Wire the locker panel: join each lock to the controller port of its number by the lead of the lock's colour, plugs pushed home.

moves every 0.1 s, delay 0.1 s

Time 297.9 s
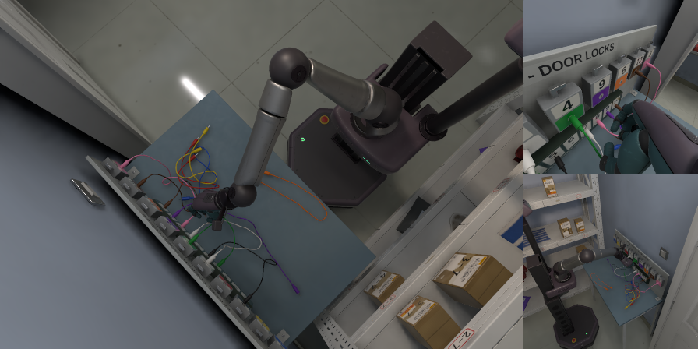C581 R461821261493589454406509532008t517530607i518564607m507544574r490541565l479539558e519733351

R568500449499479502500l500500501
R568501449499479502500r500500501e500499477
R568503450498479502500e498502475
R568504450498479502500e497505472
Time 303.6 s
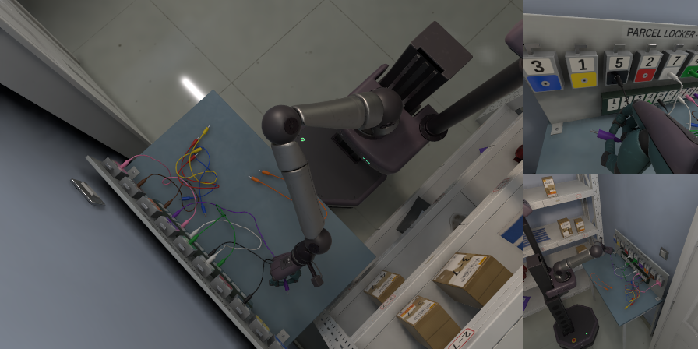C581 R517828218509587451401503487001t517535606i518557607m507545563r490541557l478541551e515744324

R441476554501526498500t502513494i503488494r499501499e505478539
R438485556501525498500r500502499e502485539
R436490557501525498500t501509496i502492496e502490537
R436493557501525498500t501505497i501495497e502493534
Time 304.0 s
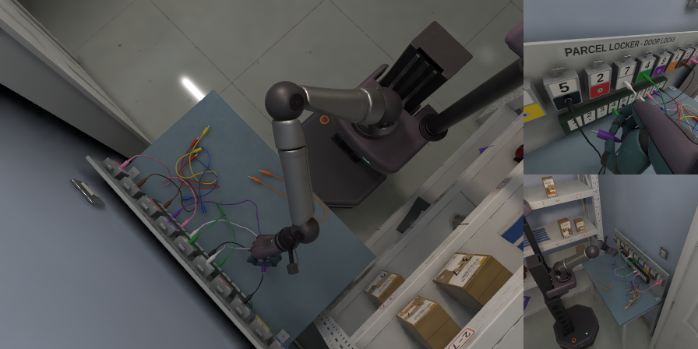C581 R498822234498587451401506515001t518535606i518557608m507545563r490543556l478542551e516738337

R435495557501525498500e501495531
R436497557500525498500e500498528
R436498557500525498500e500500525
R436499557500525499500e499503522
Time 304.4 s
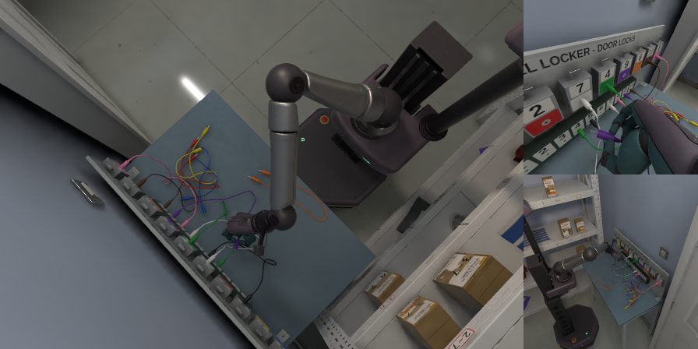C581 R477821252487587453409508540001t518534606i518557608m507545563r490543556l478542551e516737346

R436499557500525498500e498505519
R436501557500525498500e496508516
R437504549500524498500e492514509
R438511535500521499500
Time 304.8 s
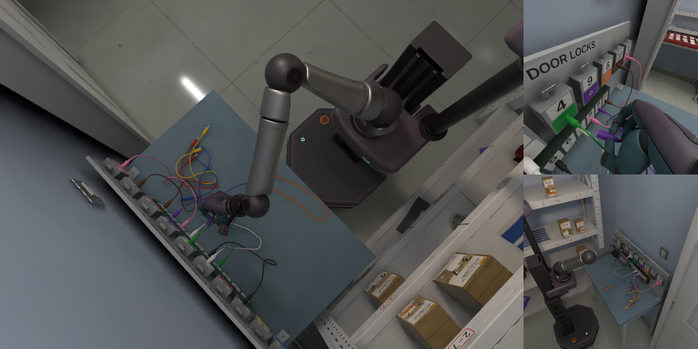C581 R457822269477588458423510563001t518534606i518557608m507545563r490543556l478542551e515739352

R444514516500516499500
R454513498
R469508489t500507498i501494497
R483504490t500508497i501493496
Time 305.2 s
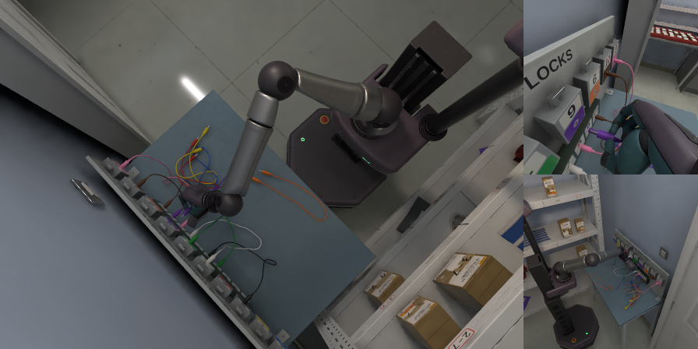C581 R441826271473588461432511573001t518534606i518557608m507545563r490543556l478542551e511746347

R493501494500501501500t500506498i501494497
Rt501506497
hold
hold
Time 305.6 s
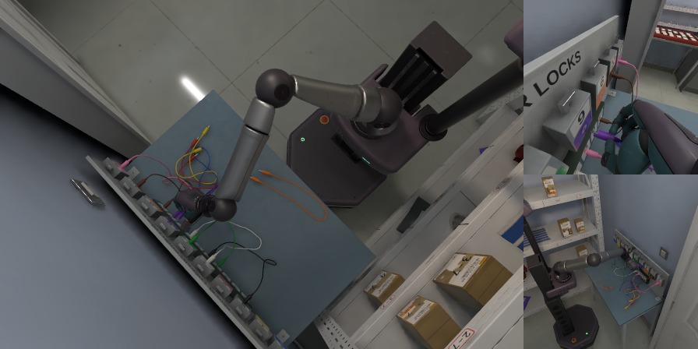C581 R439826270472588462433511573001t517535606i518557608m507545563r490543556l478542551e510748345

hold
R501499501
hold
hold
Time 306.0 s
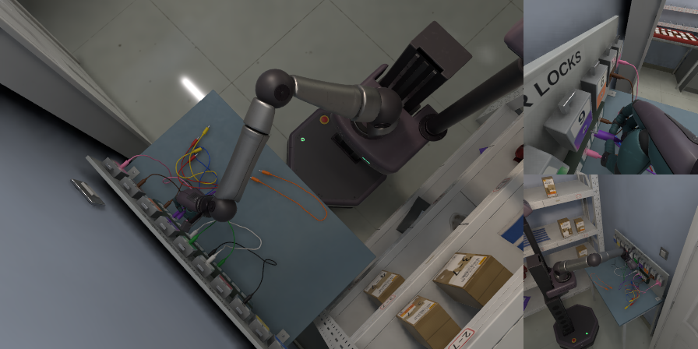C581 R439826270472588462433511573001t517535606i518557608m507545563r490543556l478542551e510748345

hold
hold
hold
hold
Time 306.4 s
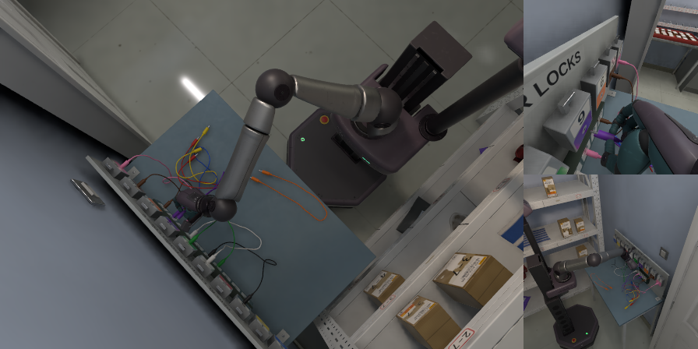C581 R439826270472588462433511573001t517535606i518557608m507545563r490543556l478542551e510748345

hold
hold
hold
R499499498502502499500
R497499496503504497500
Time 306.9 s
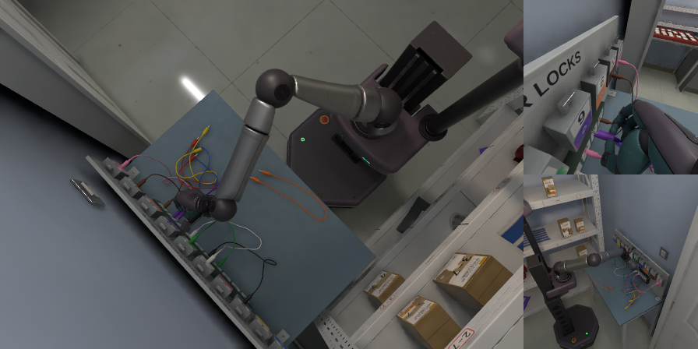C581 R438826270472588462433510573001t517535606i518557608m507545563r490543556l478542551e510748345

R496499494
R496500494
R496499495
R496499496500501500500
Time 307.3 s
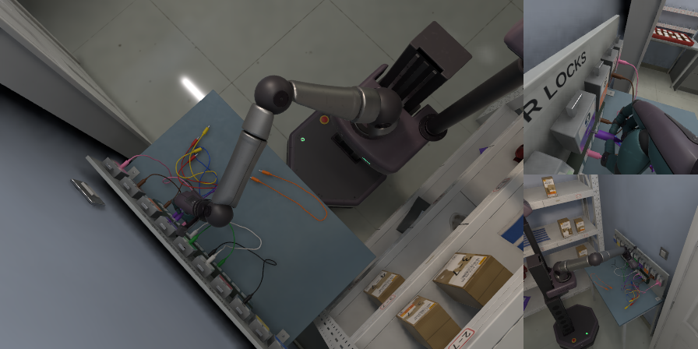C581 R437826268473590465436510576001t517535606i518557608m507545563r490543556l478542551e509750341

R496499495
R496499495
R497499496
Rt502507497i501493497
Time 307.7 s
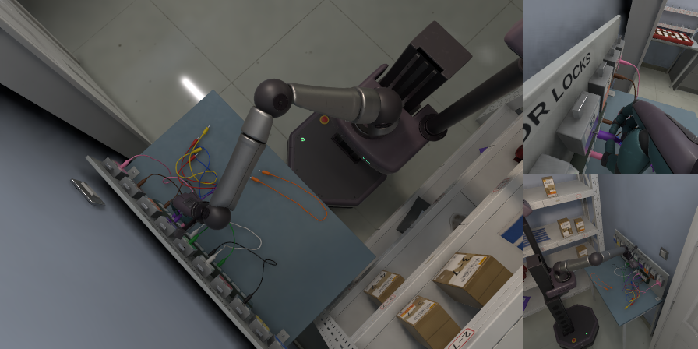C581 R436826267473590465436510576001t516535606i518557608m507545563r490543556l478542551e509751339

Rt503509496i502492496
Rt503510495i502491495
Rt503511495i502490494
Rt503512494i502488493
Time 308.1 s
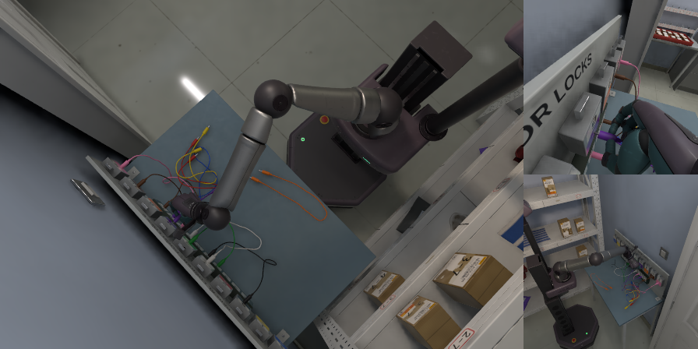C581 R436826267473590465436510576001t516535606i519557608m507545563r490543556l478542551e509751339

Rt504516492i503485491m500500501
Rt505524484i505478483r500500501
R499499499t506528479i507474478
R497498497t506529479
